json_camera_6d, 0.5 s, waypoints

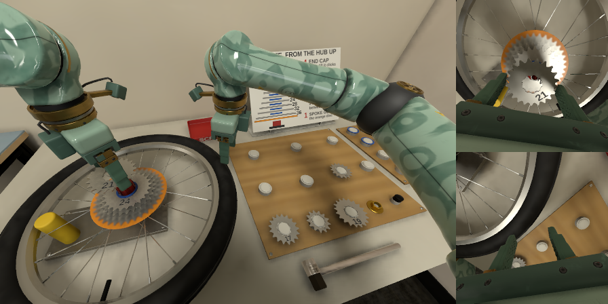R 1 -4 436, -2 73 68, 27 -65 71, 57. L -235 39 336, -2 73 68, 81 41 -42, 87. Base. Head -14 43. Camera 442, 0 -73 -68
{"right": {"position": [0.001, -0.004, 0.436], "rotation": [-0.963, -0.196, 0.183, 0.268, -0.654, 0.708], "gripper": 0.057}, "left": {"position": [-0.235, 0.039, 0.336], "rotation": [0.586, -0.545, 0.599, 0.810, 0.410, -0.419], "gripper": 0.087}, "base": [0.000, 0.000, 0.000], "head": [-0.248, 0.751]}

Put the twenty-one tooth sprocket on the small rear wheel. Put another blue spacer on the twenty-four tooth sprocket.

{"right": {"position": [0.050, -0.009, 0.461], "rotation": [-0.963, -0.193, 0.187, 0.268, -0.654, 0.707], "gripper": 0.057}, "left": {"position": [-0.228, 0.058, 0.356], "rotation": [0.585, -0.551, 0.595, 0.811, 0.406, -0.422], "gripper": 0.077}, "base": [0.000, 0.000, 0.000], "head": [-0.248, 0.751]}
